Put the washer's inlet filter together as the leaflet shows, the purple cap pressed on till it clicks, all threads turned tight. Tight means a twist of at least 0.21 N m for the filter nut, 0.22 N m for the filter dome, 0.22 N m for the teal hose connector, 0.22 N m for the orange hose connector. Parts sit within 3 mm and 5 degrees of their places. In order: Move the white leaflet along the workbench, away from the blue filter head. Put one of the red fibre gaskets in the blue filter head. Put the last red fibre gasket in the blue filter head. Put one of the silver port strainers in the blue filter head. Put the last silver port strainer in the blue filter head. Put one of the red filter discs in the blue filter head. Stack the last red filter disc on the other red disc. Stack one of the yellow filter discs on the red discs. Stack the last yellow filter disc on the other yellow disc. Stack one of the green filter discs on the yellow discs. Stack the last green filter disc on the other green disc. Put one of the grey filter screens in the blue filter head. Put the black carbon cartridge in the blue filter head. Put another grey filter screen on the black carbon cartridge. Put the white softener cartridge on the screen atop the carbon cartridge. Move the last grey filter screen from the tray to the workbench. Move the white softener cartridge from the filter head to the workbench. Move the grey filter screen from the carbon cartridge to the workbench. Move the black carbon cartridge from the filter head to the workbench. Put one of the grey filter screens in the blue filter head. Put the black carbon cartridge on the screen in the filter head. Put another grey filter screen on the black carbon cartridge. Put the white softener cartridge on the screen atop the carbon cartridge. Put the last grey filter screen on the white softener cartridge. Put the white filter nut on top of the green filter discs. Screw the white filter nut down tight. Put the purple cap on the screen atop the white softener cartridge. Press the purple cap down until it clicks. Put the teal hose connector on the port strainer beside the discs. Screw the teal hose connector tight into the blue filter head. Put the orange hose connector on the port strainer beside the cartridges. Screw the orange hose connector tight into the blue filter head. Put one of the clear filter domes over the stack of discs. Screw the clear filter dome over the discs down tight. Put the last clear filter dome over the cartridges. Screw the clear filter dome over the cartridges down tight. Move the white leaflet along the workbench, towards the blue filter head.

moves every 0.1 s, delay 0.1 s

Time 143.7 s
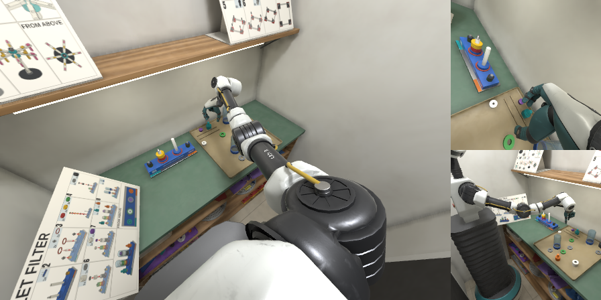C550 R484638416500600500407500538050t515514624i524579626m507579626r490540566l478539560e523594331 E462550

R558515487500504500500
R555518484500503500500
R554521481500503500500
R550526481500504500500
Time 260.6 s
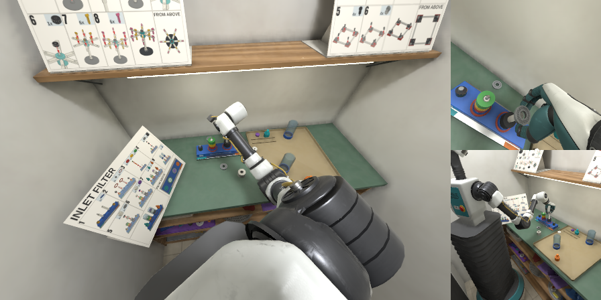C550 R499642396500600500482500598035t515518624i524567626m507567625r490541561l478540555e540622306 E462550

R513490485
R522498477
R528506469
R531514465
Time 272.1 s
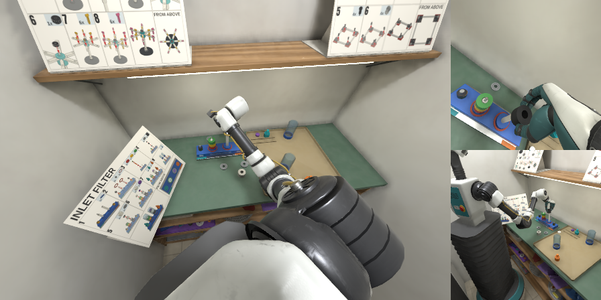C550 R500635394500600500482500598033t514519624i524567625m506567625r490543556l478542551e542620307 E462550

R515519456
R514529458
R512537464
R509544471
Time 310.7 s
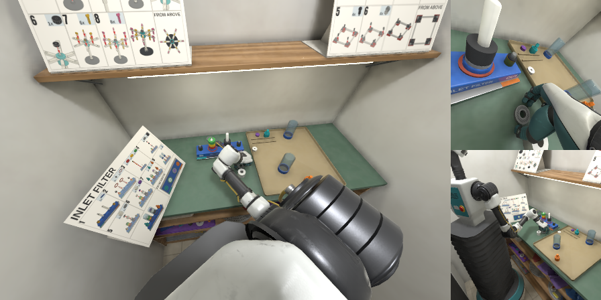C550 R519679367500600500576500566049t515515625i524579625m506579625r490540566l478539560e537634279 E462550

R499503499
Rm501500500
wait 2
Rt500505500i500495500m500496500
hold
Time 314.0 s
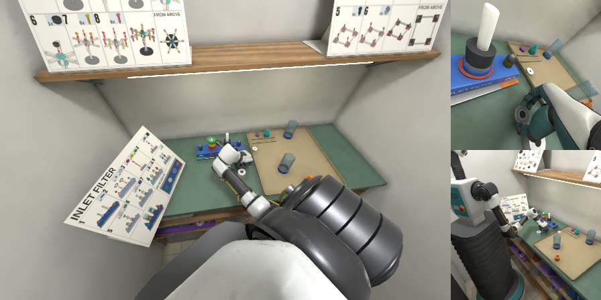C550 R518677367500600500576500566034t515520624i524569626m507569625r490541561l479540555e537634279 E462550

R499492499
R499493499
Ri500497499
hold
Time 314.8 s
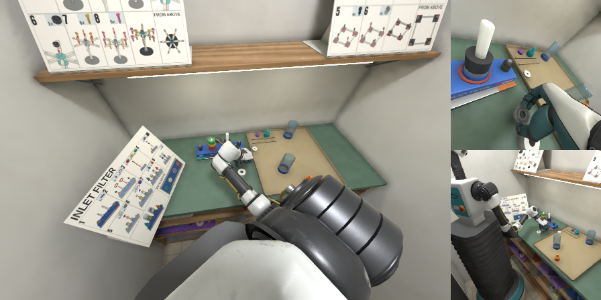C550 R518670367500600500576500565034t515520624i524569625m507569625r490541561l479540555e538634280 E462550

R491450511
R487451517
R484453523
R480458529
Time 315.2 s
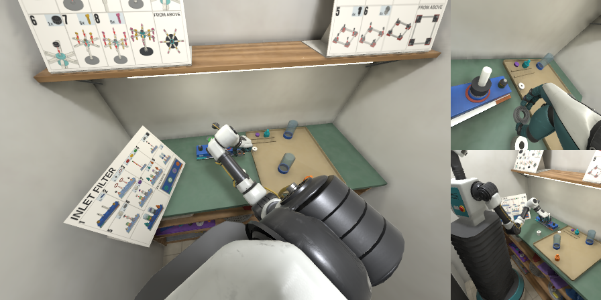C550 R514650374500600500576500565034t515520624i524569625m507569625r490541561l479540555e532630291 E462550

R477463534
R474471537
R473479538
R475489535
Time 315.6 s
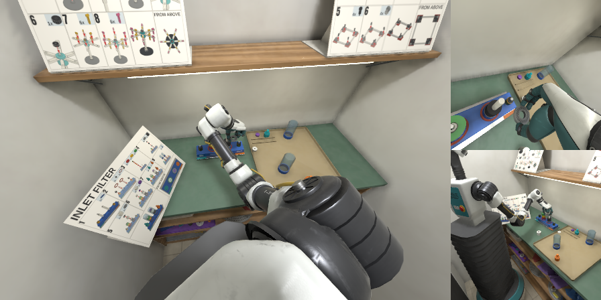C550 R506639386500600500576500565034t515520624i524569625m507569625r490541561l479540555e522624302 E462550

R481498528
R489502516
R495501506
hold
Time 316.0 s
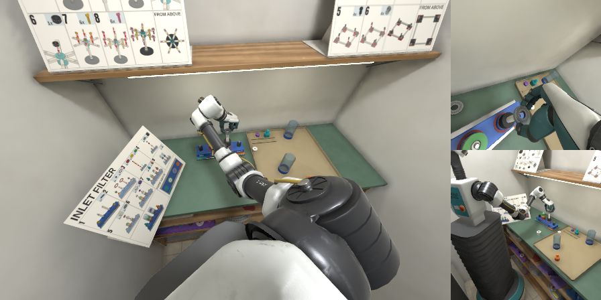C550 R499639396500600500576500565034t515520624i524569625m507569625r490541561l479540555e512617310 E462550

hold
Rt501505500
hold
hold
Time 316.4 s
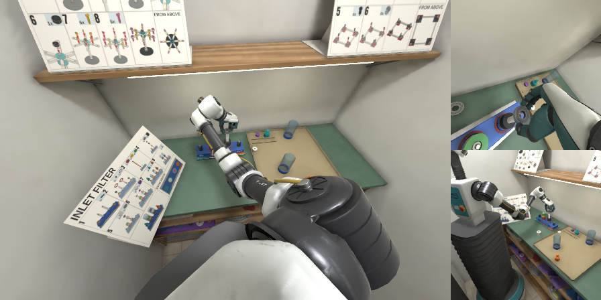C550 R499639396500600500576500566034t515520625i524569625m507569625r490541561l479540555e512617310 E462550

hold
R500498498
R501498497
hold
hold
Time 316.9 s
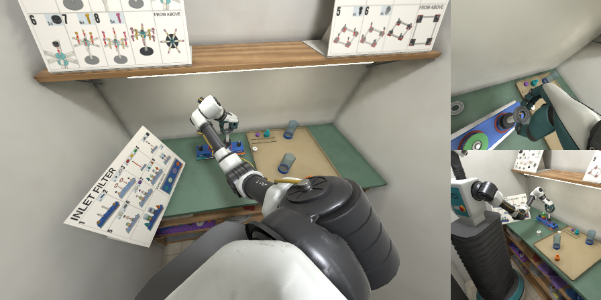C550 R499639396500600500576500565034t515520625i524569625m507569625r490541561l479540555e512617309 E462550

hold
R500500498
R500502497
R500504497
R500505498
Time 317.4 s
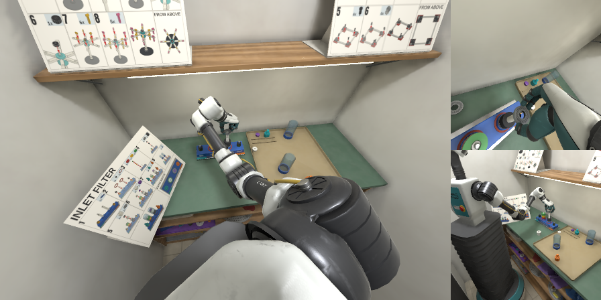C550 R500640395500600500576500565034t515520625i524569625m507569625r490541561l479540555e512617309 E462550

R500509499
R500513499
R500519498
R500521498
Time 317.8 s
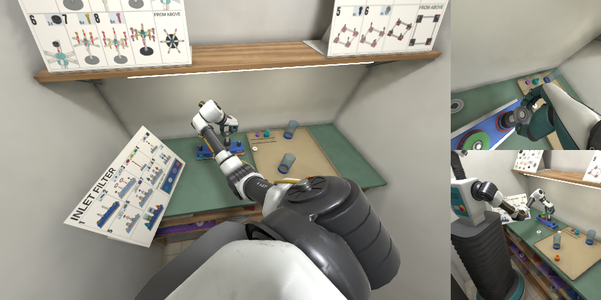C550 R500646395500600500576500565034t515520625i524569625m507569625r490541561l479540555e513619308 E462550

R500521498
R500518499
R500514498
R500510498
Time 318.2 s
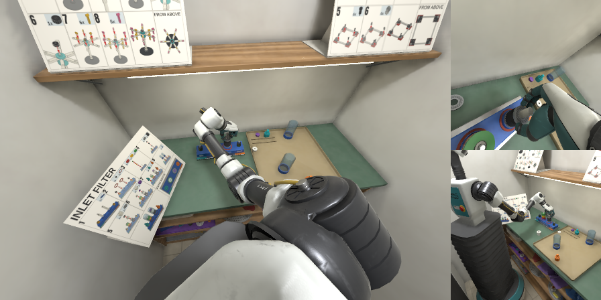C550 R500654395500600500576500566034t515520625i524569625m507569625r490541561l479540555e513620306 E462550

R500505498
hold
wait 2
Rt500503500i499498500m500499500
Rt500499500i500499500m500499500
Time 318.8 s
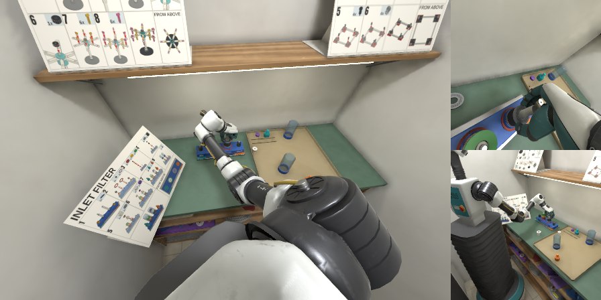C550 R500655395500600500576500565034t515520625i524569625m507569625r490541561l479540555e513620305 E462550

Rt500498500i500502500m500502500
Rt500496500i500504500m500504500
Rt500492500i500510500m500510500r500500501l500500501
Rt500495500r500500502l500500502
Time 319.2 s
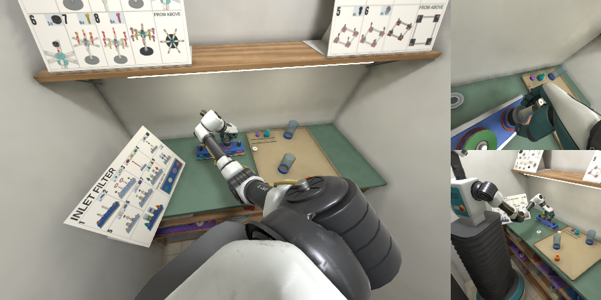C550 R500655395500600500576500565038t515518625i524571625m507571625r490541561l479540555e513620305 E462550

Rt500498499
Rr500500502l500500502
Ri499500500r500500502
Rr500500502
R500489499r500500502l500500501
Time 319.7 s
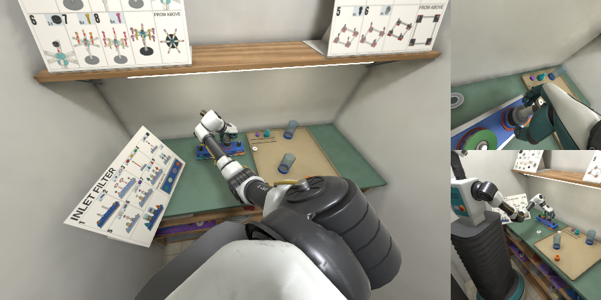C550 R500655395500600500576500566051t515514624i524579626m507579625r490541564l478540558e513620305 E462550

R500472499
R502463493
R507468482l501499501
R514486467
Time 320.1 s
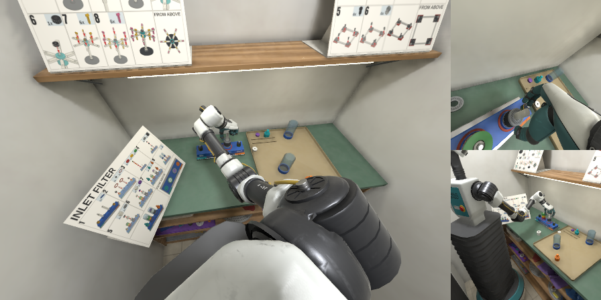C550 R500646394500600500576500566050t515514624i523579625m507579625r490541565l478540559e514621306 E462550

R519505456
R522519449
R523526447
R522527448
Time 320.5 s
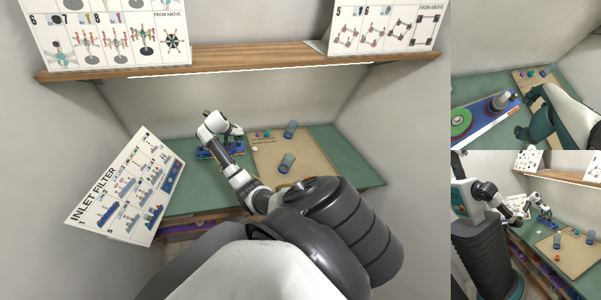C550 R508649377500600501575500566051t515514624i523579625m507579625r490541566l479539560e526630291 E462550

R521527450
R520525453
R517522459
R512516470
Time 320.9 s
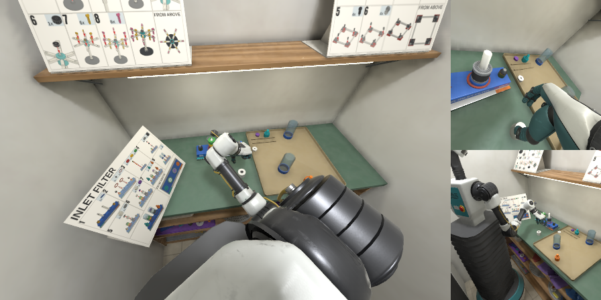C550 R516659359500600501575500566051t515514624i523579625m507579625r490541566l479539560e538635274 E462550

R506508485
R501502496
hold
hold
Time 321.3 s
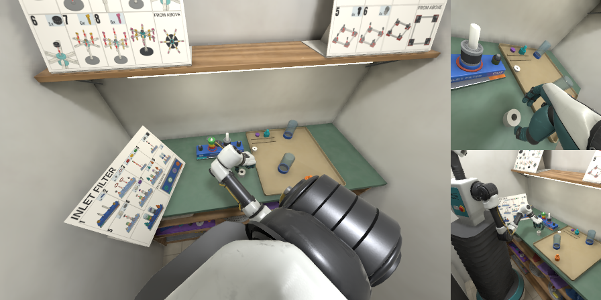C550 R519663353500600501575500566051t515514624i523579625m507579625r490541566l479539560e540636270 E462550

hold
hold
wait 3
R498499501
hold
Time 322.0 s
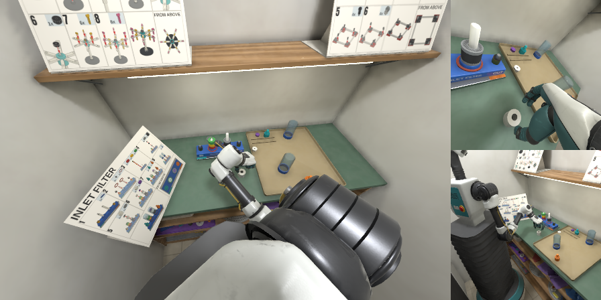C550 R519663353500600500576500566051t515514624i523579625m507579625r490541566l479539560e540636270 E462550

hold
hold
R499509499
R499520499
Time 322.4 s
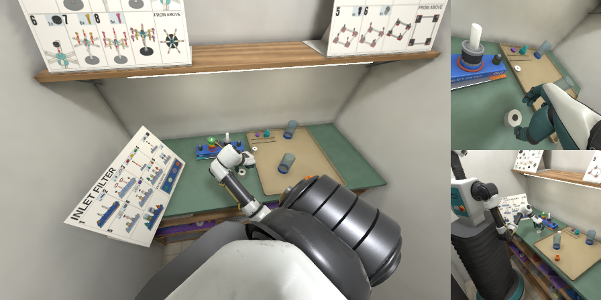C550 R519663354500600500576500566051t515514624i523579625m507579625r490541566l479539560e539636270 E462550

R499525499
R499522500
R499517500
R499512499
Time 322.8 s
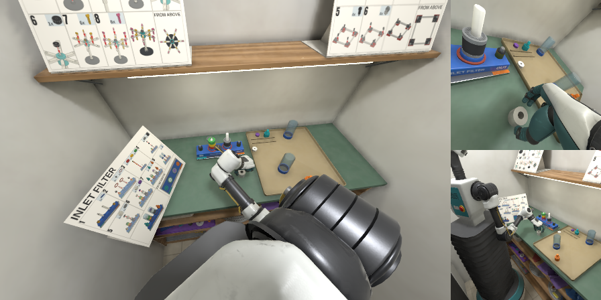C550 R519673354500600500576500566051t515514624i523579625m507579625r490541566l479539560e539636268 E462550

R499506499
R499503499
hold
hold
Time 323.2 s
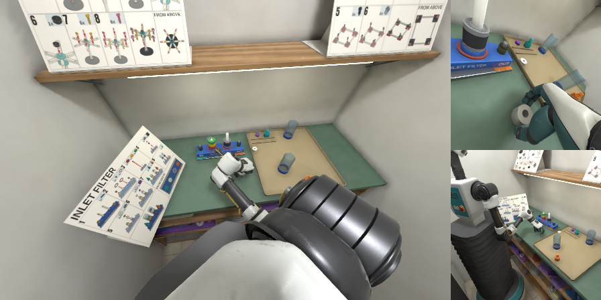C550 R518676354500600500576500566051t515514624i523579625m507579625r490541566l479539560e539636267 E462550

hold
Rt500505500i500495500m500495500
hold
Rt500505500i500495500m500495500
Rt500504500i500495500m500495500
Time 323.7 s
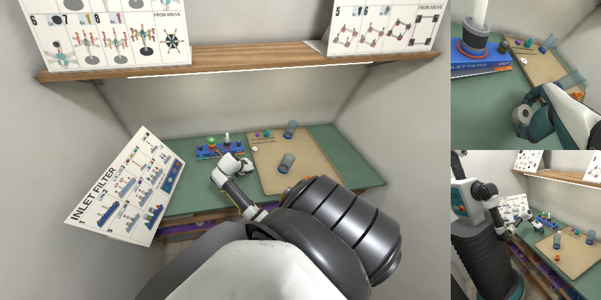C550 R518676354500600500576500566041t515518624i523574626m507574625r490541566l479539560e539636267 E462550

Rt500504500i500495500m500495500
Ri500495500m500495500
Rt500499500i500494500m499500500
Rt500502500i500499500m500499500
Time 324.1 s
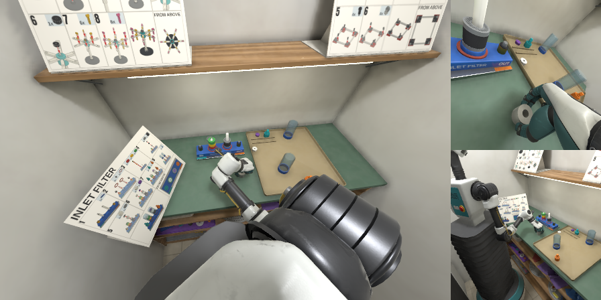C550 R518676354500600500576500566036t515519624i524569626m506571626r490541566l479539560e539636267 E462550

Rt500507499i500498499m500497499r500500499l500500499
Rt500511499i500498499m500496499r500500497l500500497
R499494500t500508499m500497499l501500497
R499485500t501508499i499496499m500496499r500500497
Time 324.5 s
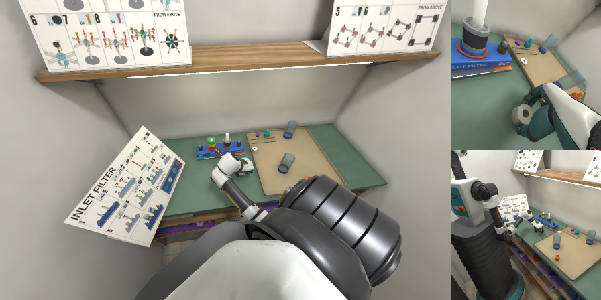C550 R518676354500600500576500566034t515521624i524570625m506570625r490541564l479539558e539636267 E462550

R498473504r500500497l501501498
R494464511l500500498
R490458520r500500497l500500498
R486455529l500500498
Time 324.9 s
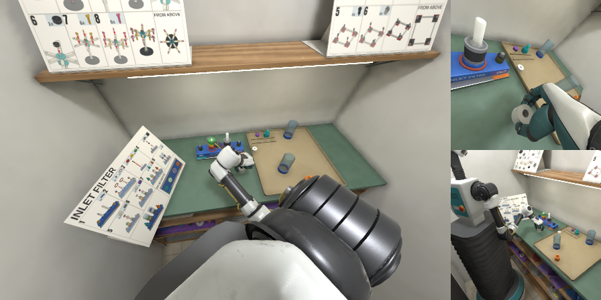C550 R517665356500600500576500566034t516521624i523569625m507570625r490540561l479540555e538636271 E462550

R483456536r500501497l500501498
R482458539
R481459540
R481460541500501500500r500501499l500501499
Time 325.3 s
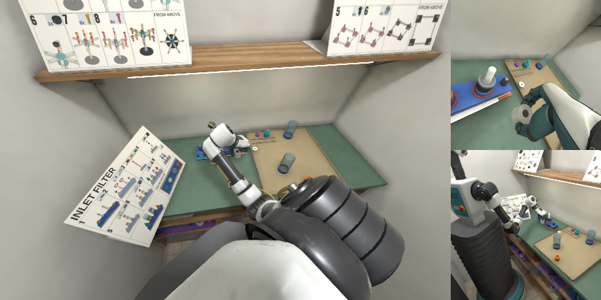C550 R510647372500600500576500565034t516521625i523569625m507570625r490541558l479540553e527630291 E462550

R480463543
R479467544
R480476542r499501499
R483490535t500509498m500495498l500501499
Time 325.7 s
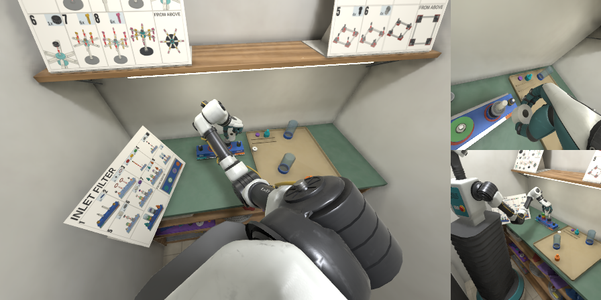C550 R502635389500600499576500565034t516521625i523569625m507570625r490542557l478541552e515620307 E462550

R489500523t501511498i500495499
R494502510
R498500502
hold
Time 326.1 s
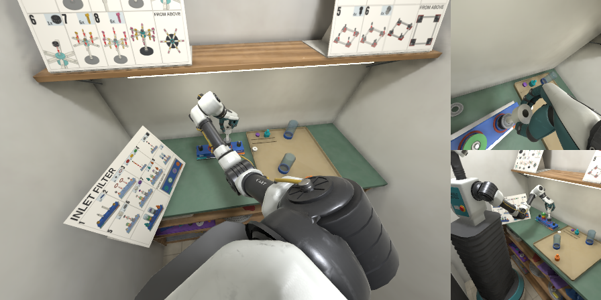C550 R499635396500600499576500565034t516521624i524569625m507570625r490543556l478542551e511616311 E462550

hold
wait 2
R500498498
R500498497
hold
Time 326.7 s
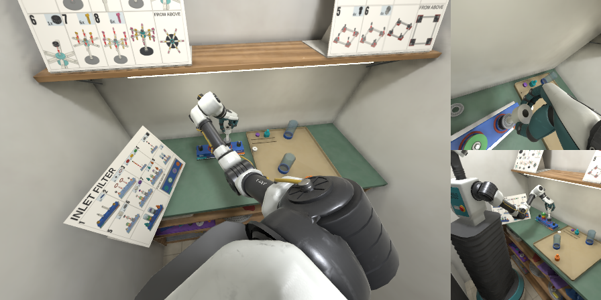C550 R499635396500600500576500565034t516521624i524569625m507570625r490543556l478542551e511616311 E462550

hold
hold
R500500498
R499503498
R499505497
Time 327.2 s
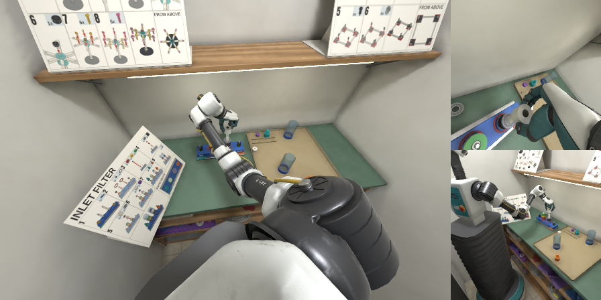C550 R499635396500600500576500565034t516521624i524569625m507570625r490543556l478542551e511616310 E462550

R499506498
R500508498
R500511499
R500515499
